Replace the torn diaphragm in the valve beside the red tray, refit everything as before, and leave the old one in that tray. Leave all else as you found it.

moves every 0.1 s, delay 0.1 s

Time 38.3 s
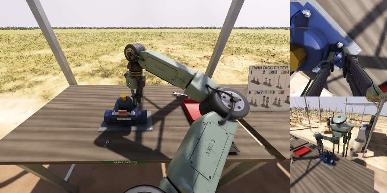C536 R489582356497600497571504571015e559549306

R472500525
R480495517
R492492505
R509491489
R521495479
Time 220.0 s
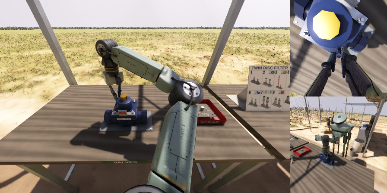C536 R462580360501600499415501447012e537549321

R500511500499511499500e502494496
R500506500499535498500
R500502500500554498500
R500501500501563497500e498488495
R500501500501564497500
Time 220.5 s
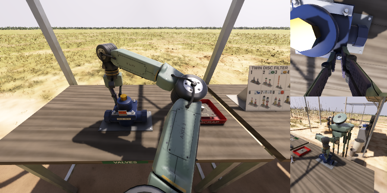C536 R462582360503600497400503508012e536544319

R500501500501563498500
R500501500502552499500e501490494
R500501500501530499500
hold
hold
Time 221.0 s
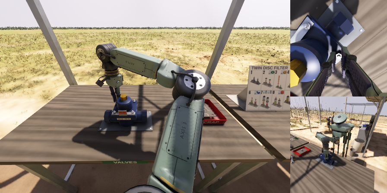C536 R462582360503600497429504570011e536540317

R500501500500500500510
R500500500500500500503
R500496500
R498492499500499500500
R492493490
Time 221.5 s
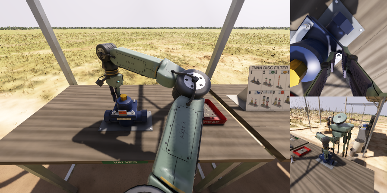C536 R462581360503600497429504571015e536539317

R487499484
R495505492
R508507508
R521505520
R526502524
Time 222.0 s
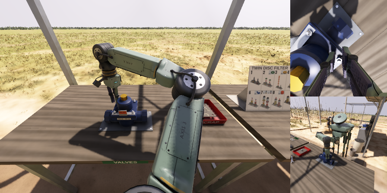C536 R462582360503600497429504570015e536540317

R520496518
R509492507
R491492489
R478495478
R476501476
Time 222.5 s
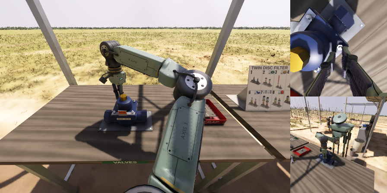C536 R463580360503600497429504570015e536539316

R482506481
R496508496
R510508511
R522506523
R528504527
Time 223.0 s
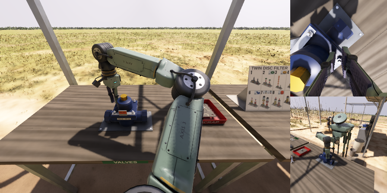C536 R462581360503600497429504570014e536540317

R521500520
R509496507
R491495490
R479496479
R476501476
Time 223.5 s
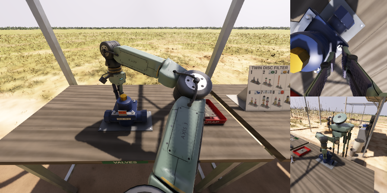C536 R463580360503600497429504570015e536539317

R482505482
R497508496
R511508511
R523506522
R527503526
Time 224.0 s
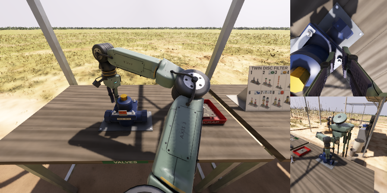C536 R461581359502600497429504570015e536540317

R521500520
R508497507
R491495490
R479495479e492489498
R476500476
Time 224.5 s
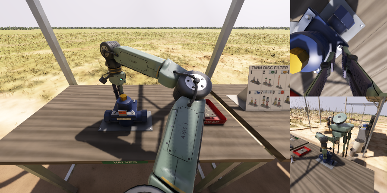C536 R463580360503600497429504570015e536539317

R483505482
R496509496
R510508511
R522506522
R528504527
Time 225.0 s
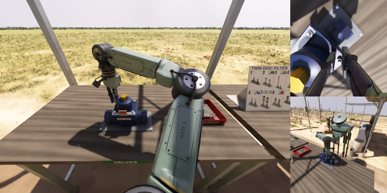C536 R462582360503600497429504570014e536539317

R521500520
R508497508
R491495490
R479495479
R476500476
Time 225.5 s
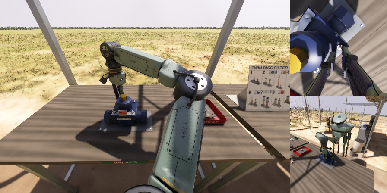C536 R463580360503600497429504570015e536539316

R483506482
R496509495
R510508510
R522506523
R528504528
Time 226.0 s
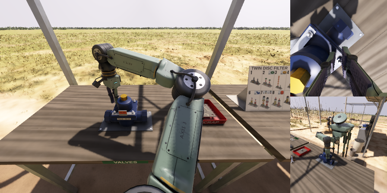C536 R462582360502600497429504570015e537540317

R521501520
R510496507
R493495493
R483497486
R485499489
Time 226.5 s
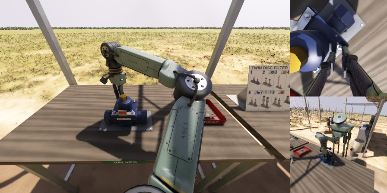C536 R464581362503600497429504570015e536540317

R494500495
R500500500
hold
R499500499
R492501490
R487503484
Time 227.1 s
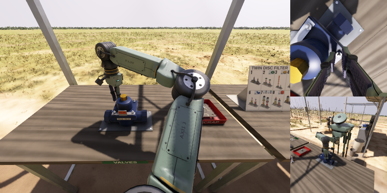C536 R462581360503600497429504570015e536539317

R494506491
R508508507
R521506521500500500500
R527504526
R521500520
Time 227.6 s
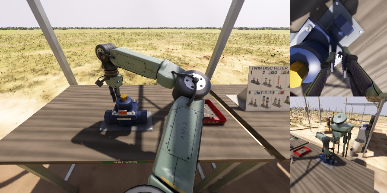C536 R463582361502600497429503570014e537540317

R508496507
R490495490
R479496479
R476501476
R483505482
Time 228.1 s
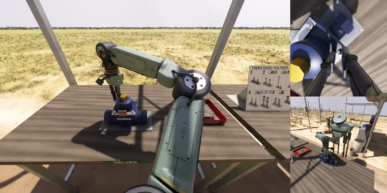C536 R460581358503600497429504570015e536539317

R496508496e499499500
R510508510
R522506523
R528504527
R522501520
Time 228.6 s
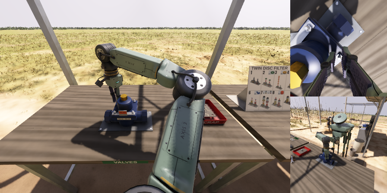C536 R464582362502600497429503570015e537540317

R509497507
R491495491
R479495479
R476500476
R483506482
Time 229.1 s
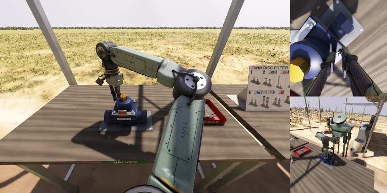C536 R460581358503600497429504570015e536539317

R496509496
R510508510
R522506523
R528504528
R522501521
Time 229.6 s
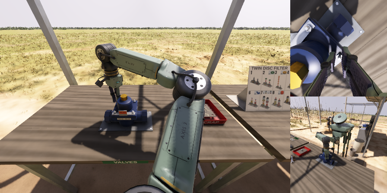C536 R464582362502600497429504570015e537541317

R509497508
R493496494
R483497486
R485499488
hold
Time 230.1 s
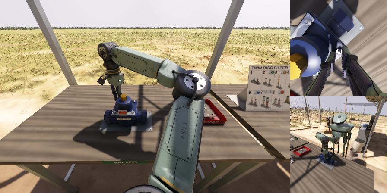C536 R462581360503600497429504570015e536540317

hold
hold
R500500500499486500504
R500501500499474501500
R500505500499475501500
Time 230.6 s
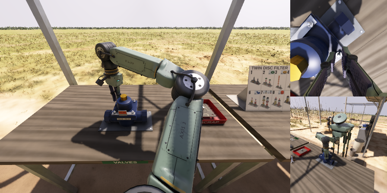C536 R462581360503600497418504557018e536541318

R500508500500483501500
R500506500500492500500
hold
hold
R500500500500500500481
hold
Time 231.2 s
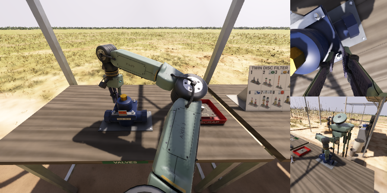C536 R462583360503600497410504543019e536544319

hold
hold
hold
hold
R500500500500504500500
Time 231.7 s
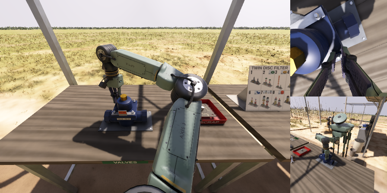C536 R462583360503600497410504543012e536544319

R500500500501521499500
R500500500501537499500e499485492
R500500500501531499500
hold
hold
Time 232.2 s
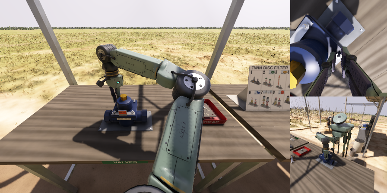C536 R462583360503600497433504574011e536539317

R500500500500500500500
hold
R500500500500503500500
R500500500501519499500e501504502
R500500500501537499500
R500500500501547499500e500504503
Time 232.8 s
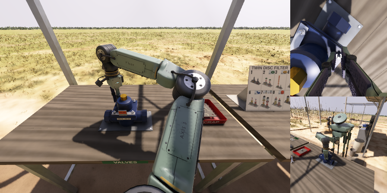C536 R462583360503600497453504588011e536540317

R500500500502550499500e500502501
R500500500502549498500e499501501
R500500500502546498500e499501501
R500500500501531499500
hold
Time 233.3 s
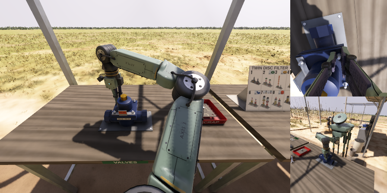C536 R462583360503600497526502597012e536541317

hold
hold
R500500500500500500510
R500500500500500500507
hold
hold
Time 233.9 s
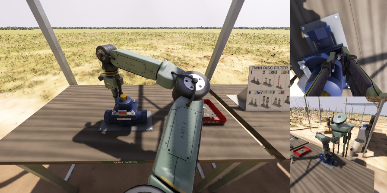C536 R462583360503600497530502595018e536541317

R500496500
R500489500
R499481500501500501500
R498477502502500502500
R496471505
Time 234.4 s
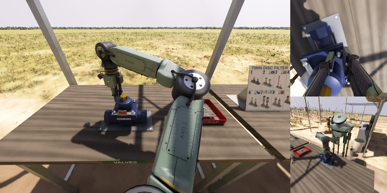C536 R462578360502600498530501595019e536538316

R492466507501500501500
R492471506501500501500
R495484504
hold
hold
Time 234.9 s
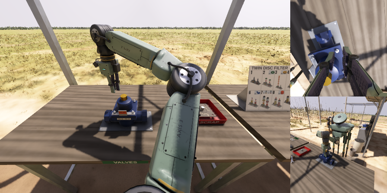C536 R459566363500600500530500595019e530534316

hold
R493492507500500500540
R486484514500500500540
R480478518500500500540
R480478518500500500538
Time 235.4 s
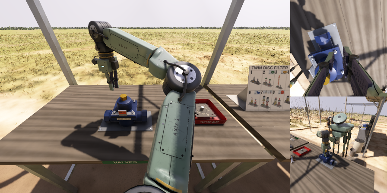C536 R456563366500600500530500595022e525533317

R482478517
R484482515
R490489510
R496496504
hold
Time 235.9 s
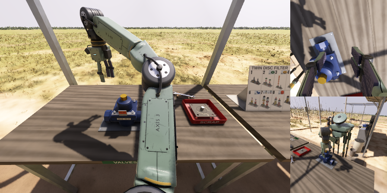C536 R448553374500600499530501595060e509531320

hold
hold
hold
hold
hold
